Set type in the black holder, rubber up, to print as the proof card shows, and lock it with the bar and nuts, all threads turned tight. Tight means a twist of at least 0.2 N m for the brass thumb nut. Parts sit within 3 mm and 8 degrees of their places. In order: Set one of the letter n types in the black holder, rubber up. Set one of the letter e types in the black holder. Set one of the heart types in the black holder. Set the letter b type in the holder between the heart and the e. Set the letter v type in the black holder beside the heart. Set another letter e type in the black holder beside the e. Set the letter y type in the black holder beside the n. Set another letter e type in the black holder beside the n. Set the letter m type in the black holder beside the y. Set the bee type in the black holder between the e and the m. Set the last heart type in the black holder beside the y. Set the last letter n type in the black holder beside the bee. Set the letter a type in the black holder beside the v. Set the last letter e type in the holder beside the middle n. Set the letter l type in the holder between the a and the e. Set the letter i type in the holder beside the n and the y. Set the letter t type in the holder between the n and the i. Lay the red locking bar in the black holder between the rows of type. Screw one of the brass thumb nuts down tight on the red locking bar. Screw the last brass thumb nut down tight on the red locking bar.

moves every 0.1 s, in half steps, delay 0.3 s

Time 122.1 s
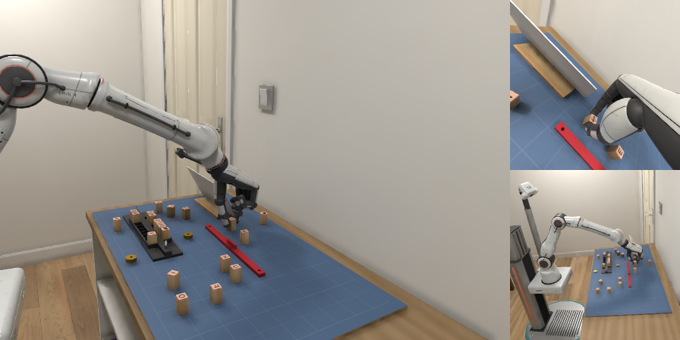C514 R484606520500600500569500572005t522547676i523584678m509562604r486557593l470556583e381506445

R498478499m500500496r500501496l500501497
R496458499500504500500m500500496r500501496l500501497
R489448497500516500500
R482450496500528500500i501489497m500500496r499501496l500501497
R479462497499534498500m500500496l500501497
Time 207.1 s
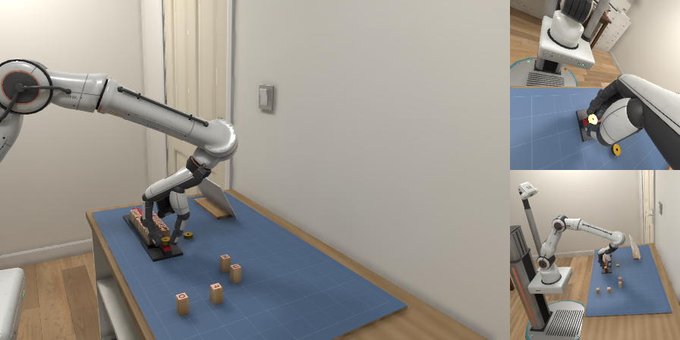C514 R444603477500600500402500518017t521546676i534584678m508586678r485561579l469560572e386508441

R499498498t501503499i499498499m500498499
R499496498t500499500i500501500m500501500
R499494498t500499500i500501500m500501500
R499488498500490500500t500498500i500502500m500502500
R499482498500474500500t500498500i500502500m500502500
R498482501500450500500t500494500i500507500m500506499r500499502l500499502
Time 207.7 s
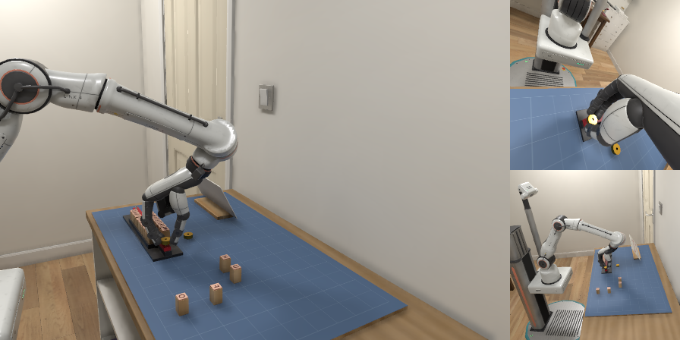C514 R444603477500600500402500519019t521545676i534585678m508587678r485561579l469560572e386508440

R498486501500430500500t500491500i500511500m500510499
R499492502500414500500r500497508l501497507
R499496502498404499500r500498505l502496506
R499498502496398499500r501496506l501498507
R498498501496398499500r500499507l501499505
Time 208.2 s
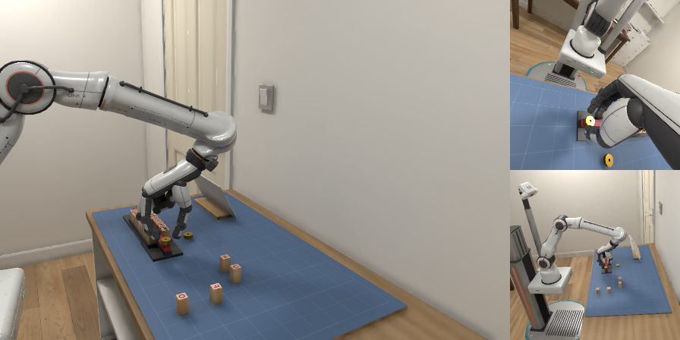C514 R444599477500600501401500484033t521539676i534592678m508594678r485560581l468559574e386509444

R498500501498398501500l500501504
R496498501498400501500m501500500r500501505l501500503
R496498499498400499500
R496498499499398498500
R498498499499400498500
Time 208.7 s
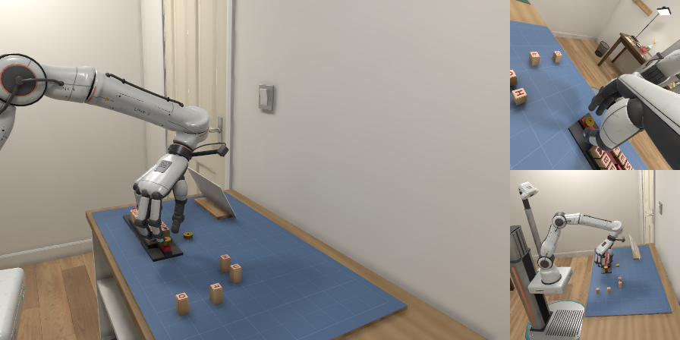C514 R444599478500600501456501410042t521535676i534598678m508599677r486557592l469555583e375505449

R498498499499398498500
R496498499499400498500
R495496497499400498500
R495498497501400498500
R495498497502402499500
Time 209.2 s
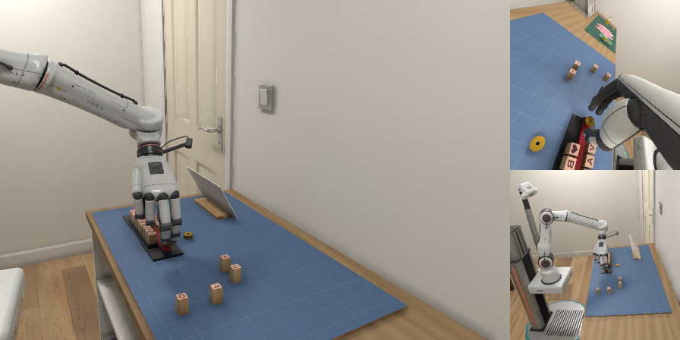C514 R444599478499600500548501413042t521535676i534598678m509599677r486557594l470555584e355496437

R495498497502414499500
R497498497504428499500
R499498496503442497500
R499498498503452497500
R499498498502460499500
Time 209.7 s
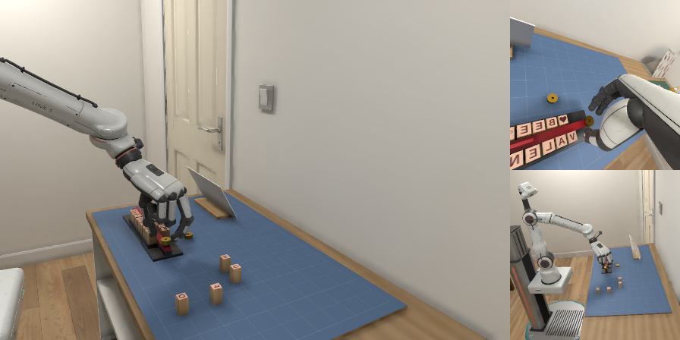C514 R443599477499600499599501485042t521535676i534598678m509599677r486557594l470555584e336494420

R501498498502466499500
R501498498502468499500
R499498498502470499500
R499498498502470499500
R501498498502470499500
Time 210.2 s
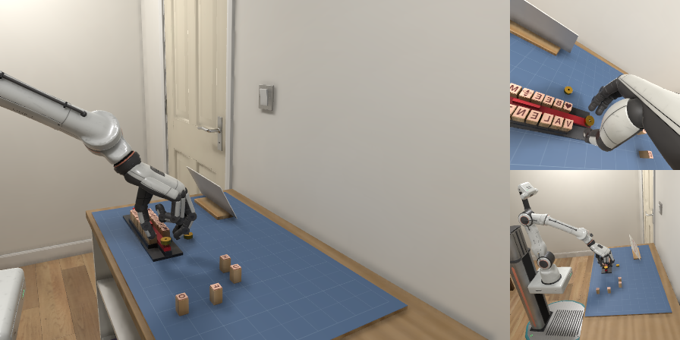C514 R443599477500600499595501531042t521535676i534598678m509599677r486557594l470555584e330494418

R501500498502470501500
R499500498502468501500
R499500498502464499500
R499498498500460500500
R499500498501456502500
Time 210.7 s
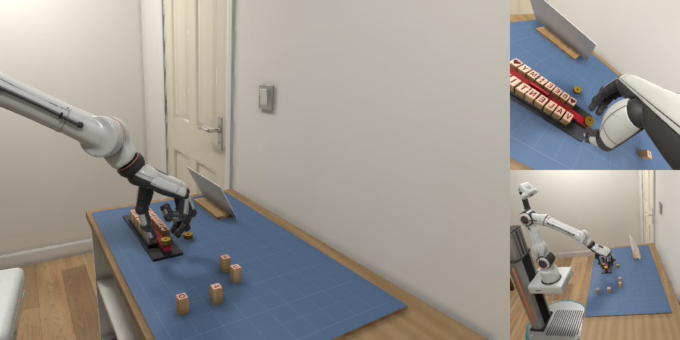C514 R443599477500600500582500557042t521535676i534598678m509599677r486557594l470555584e331494420

R501500498501450502500
R501500498500440500500
R501500498501432502500
R501500498501424502500
R501502498501416502500
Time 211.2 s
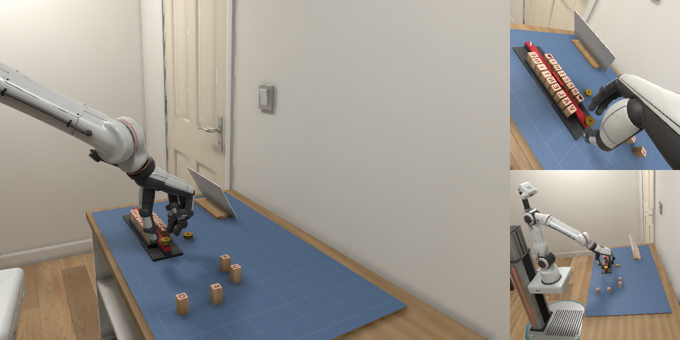C514 R443598477500600500553500585042t521535676i534598678m509599677r486557594l470555584e338493423

R499502496499410502500
R501502496499406504500
R501502498499410504500
R501502498497418503500
R499502498497438503500
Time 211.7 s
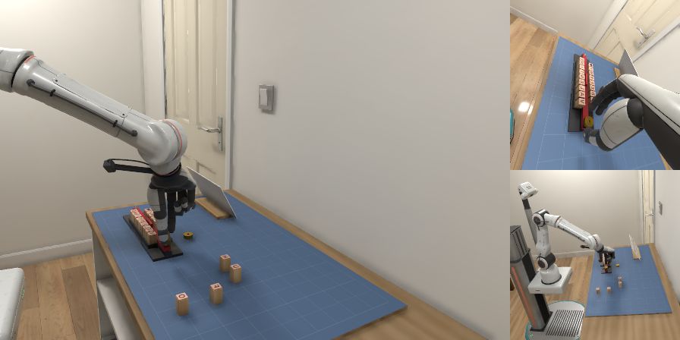C514 R444598477502600501481500598042t521535676i534598678m509599677r486557594l470555584e360496427

R499502498497460503500
R499500498497478503500
hold
hold
hold
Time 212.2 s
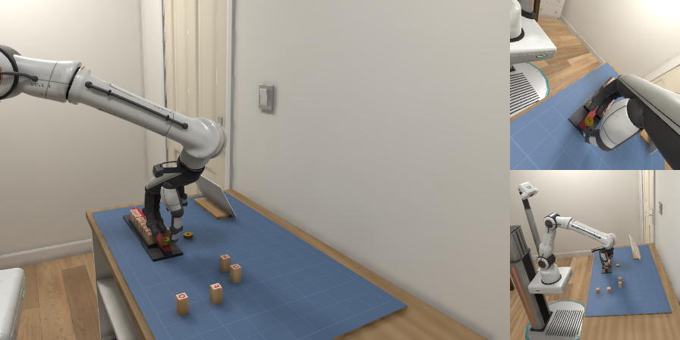C514 R444598477501600502424500565042t521535676i534598678m509599677r486557594l470555584e377502433

hold
R498510499t500504500i500495500m500496500
R498520499t500510500i500489500m500490500
R498520499t500511500i500488500m500489500
R498510499t500510500i500487500m500489500
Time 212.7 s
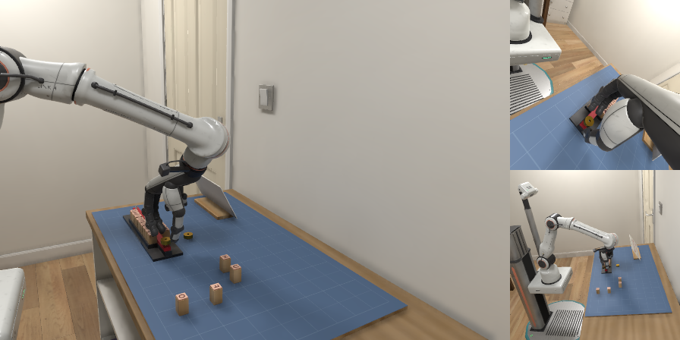C514 R444599477500600500422500563042t521535676i534598678m509599677r486557594l470555584e379503433

R498504499t500509500i500494500m500491500
R499500498500502500500t501499500i500499500m499500500
R499500498500512500500t501505498i499498498m499499498r500500497l500500498
R499502498500528500500t502511496i498495497m499496497r500500496l501500496
R498500499499550498500t501513496r500500496
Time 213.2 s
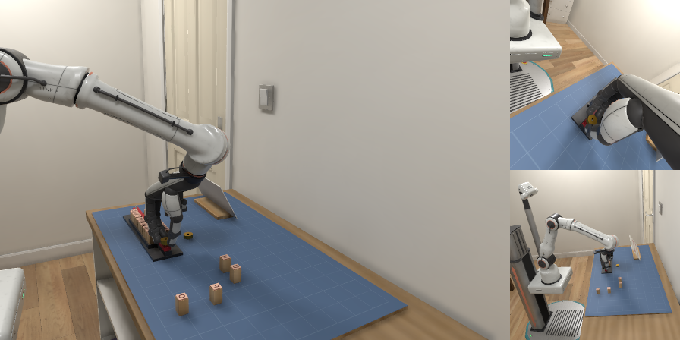C514 R444602477500600500423500563019t521545677i534584679m509586679r486557594l470555584e380503434

R498498499499570498500t501510497r500500496l501501496
R498498499501584498500t501511497i499494498m500495498r500500496l501501496
R498498499501592498500r500500496
R496496499501592498500r500501496l500501497
R498496499501588496500r499501496l500501497
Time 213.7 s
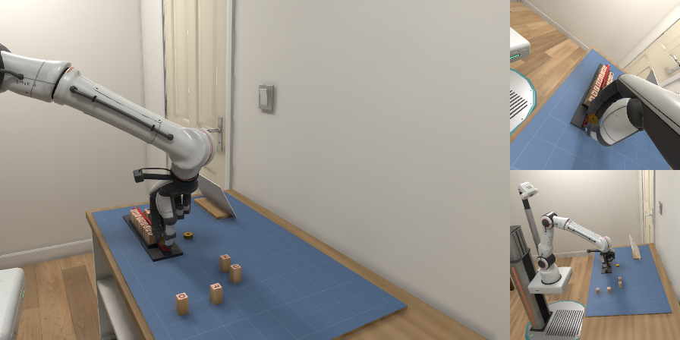C514 R444603477499600499457500590018t521546676i533585678m508587677r486557588l470556580e373500430

R498498499501582496500
R498498499501572496500r499501497l500501497
R498498499501564496500
R498498499499556496500
R498498501499546496500r500502498l500501499
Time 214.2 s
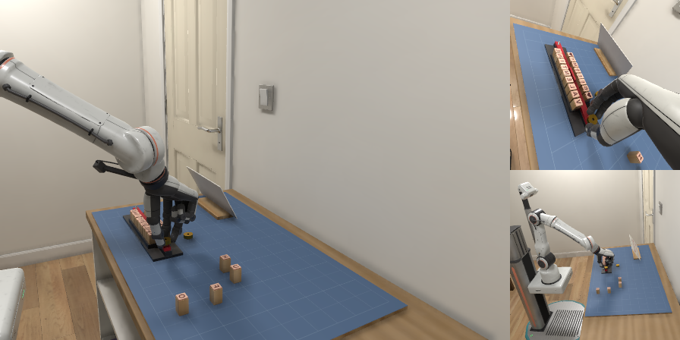C514 R443603477498600500537501593018t521546676i534585677m509587677r486557583l470558575e349494425

R498498499499540498500
R498498499499536498500
R498498501499532498500r500502499
R500498500499530498500
R499498498498528499500
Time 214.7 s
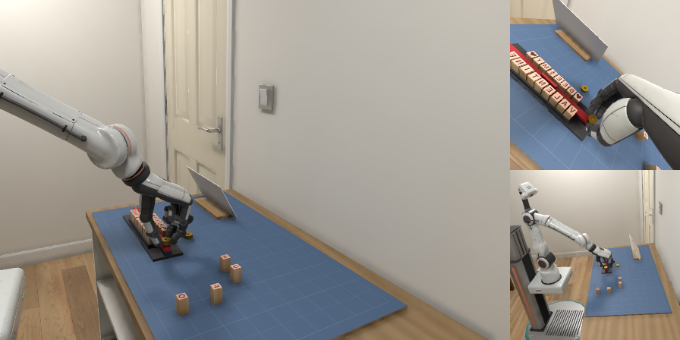C514 R443603477499600501576500565018t521547676i534585677m509587677r486560580l469559573e335494422

R498498499498526499500
R500498500500526500500
R500498500500528500500
R499498498500528500500
R499498498500530500500
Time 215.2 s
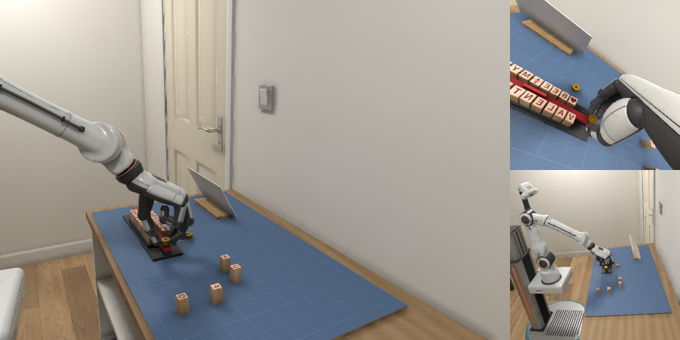C514 R443603477500600501591500542018t521547676i534585678m509587677r486561579l469559573e331494419

R500498500498534501500
R500498500498540501500
R500498500500548500500
R500498500500560500500
R500498500498574501500
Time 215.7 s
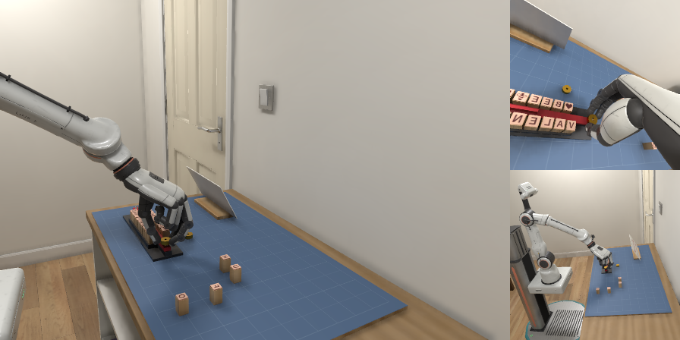C514 R443603477500600501599500514018t521547676i534585677m509587677r486561579l469559573e332494418

R500498500498586501500
R502498499498594501500
R502498499498596501500
R502498499499596502500
R501498498499598502500t501512496i499493498m500493498
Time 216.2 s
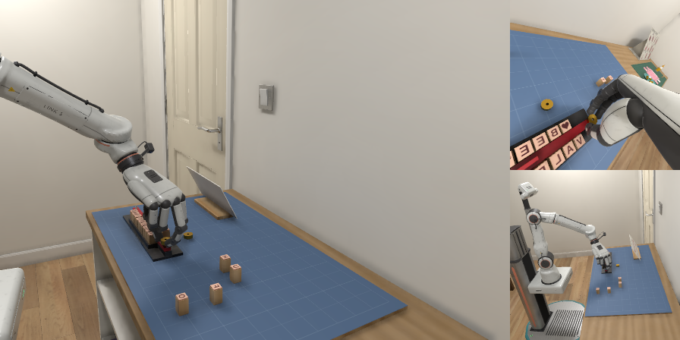C514 R443603478501600502585500448018t521547676i534585678m509587677r486561579l469559573e342493425

R501500498499598504500
R499500498501598504500
R499498498501596504500
R499498498501598504500
R499500498501598502500
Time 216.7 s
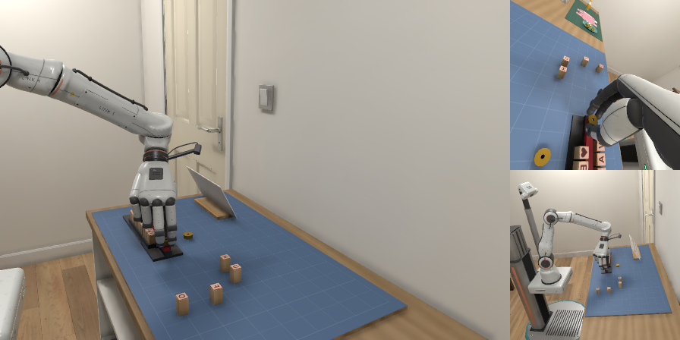C514 R444603478501600500510500400017t520546676i534584677m509586677r486561579l469559573e362499444

R499498498502596501500
R499498498502596501500
R499498496505598503500
R499498496504596501500
R499498498504586501500
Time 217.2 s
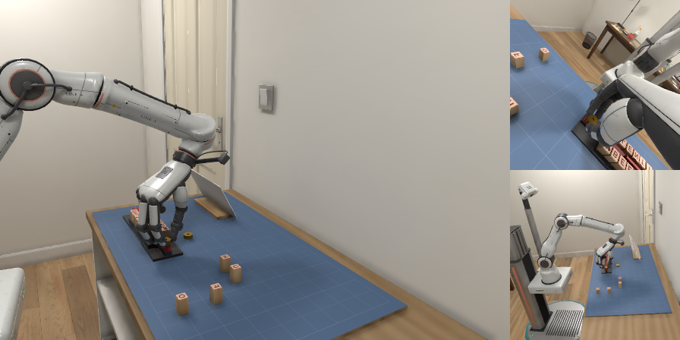C514 R444603477501600499426500433017t520546675i534584677m509586678r486561579l469559573e381508450

R499498498504576501500t503513497
R499498498504556499500
R498498499504538499500
R498498501504518499500
R499498498504506499500
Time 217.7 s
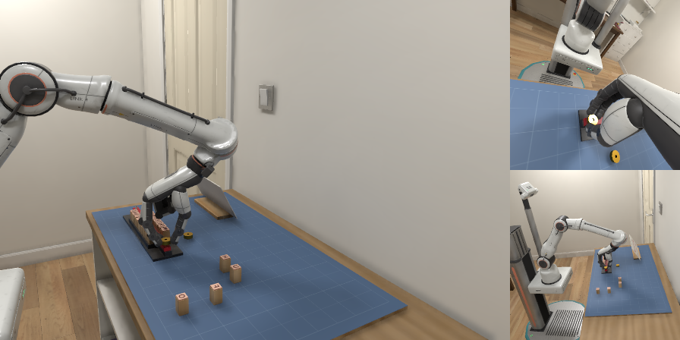C514 R444603477499600498400500507017t520546676i534583677m509586678r486561579l469559573e387510443

hold
Rt503508498i498496499m500495498
Rt502506499i499497500m500497499
R500496500t501502500i500499500m500499500
Rt499500500i500500499m500501500
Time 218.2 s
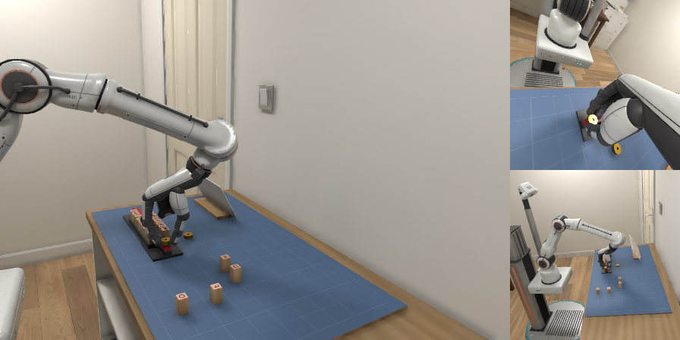C514 R444603477500600500402500520017t520546676i534583677m509586678r486561579l469559573e386508440

R499496498t499499500i500501499
R498492499500498500500t500498499i500501499m500502499
R498486501500488500500t500498500i500502500m500502500
R498482501500474500500t500494500i500507500m500506500r500499502l500499502
R499486498500452500500t500491500i500511500m500509500l500500504
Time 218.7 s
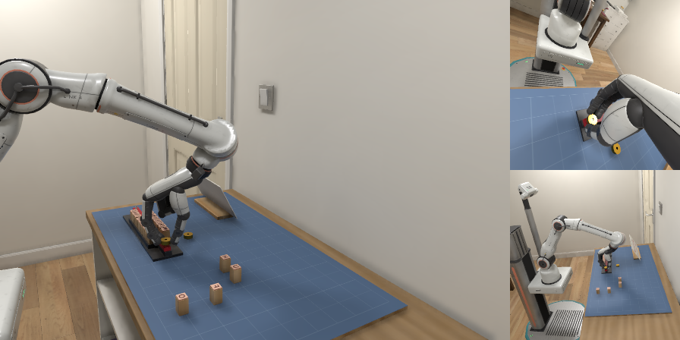C514 R444602477500600500402500519021t520545676i534586678m509588678r486561579l469559573e386508440

R499488498500430500500i500510500r500497508l500499505
R498492501500412500500t501496500m500504500r500498505l501497508
R499496502498404501500i499502501r500496506
R499500502496400499500t501499501r500497505l501499503
R498500501496400499500r500498504l501500503
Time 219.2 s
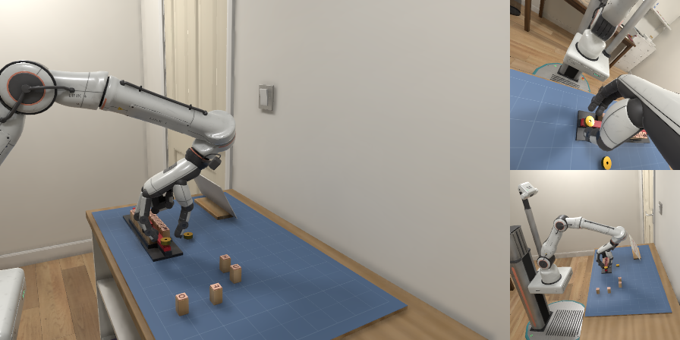C514 R444599477500600501403501475040t520536676i534597677m509598678r486559585l468558577e386509444

R496498499498398499500r500500503
R498498499498398501500r500501502
R498498501498400499500r500501502
R498498501498400499500
R496498499499400498500r500501502
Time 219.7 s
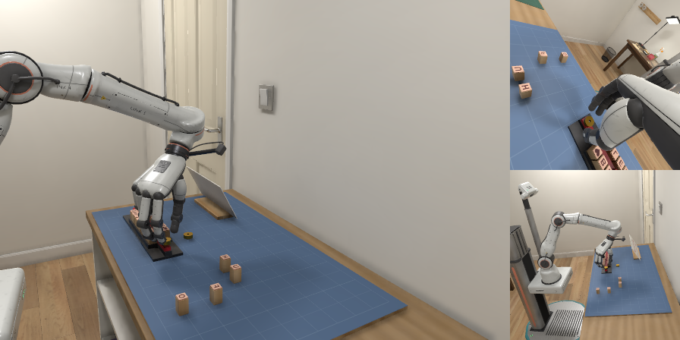C514 R444599478500600501465501406042t521534677i533598678m509598678r486556591l470556584e375505449

R495498497500398500500
R495498497499400498500
R495498497501400498500
R495498497502398499500
R497498497502402499500
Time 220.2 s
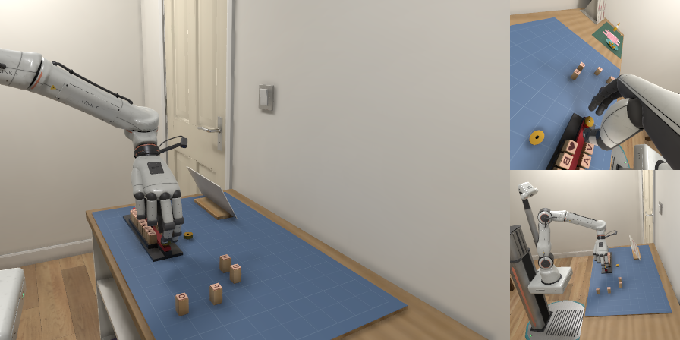C514 R444599478499600500557501418042t521534677i533598678m509598678r486557594l470556584e355496437

R497498497503414497500
R495500497503428497500
R498498499501442498500
R499498498502454499500
R499498498504460499500
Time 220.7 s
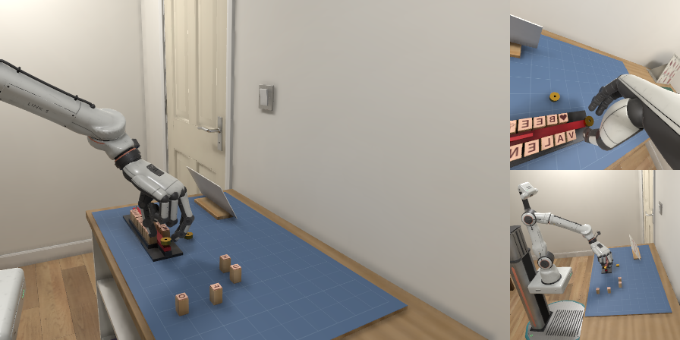C514 R443599477499600500600501492042t521534677i533598678m509598678r486557594l470556584e335494419

R501500496504464499500
R501498496502468499500
R501498498502472499500
R501498498502472499500
R499500498502470499500
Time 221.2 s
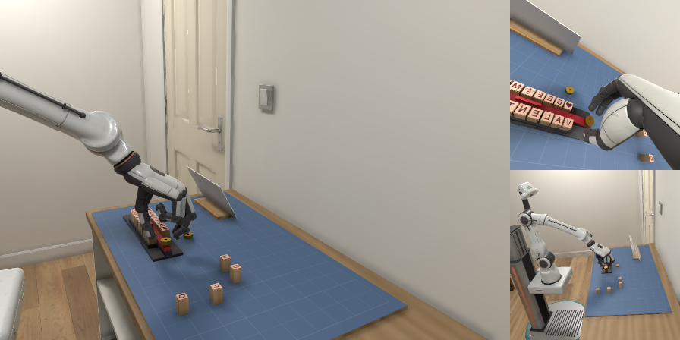C514 R443599477500600500594500534042t521534677i533598678m509598678r486557594l470556584e329494418

R499500498502468501500
R499500498501468502500
R501500498500466500500
R501500498502460499500
R499500498502454501500
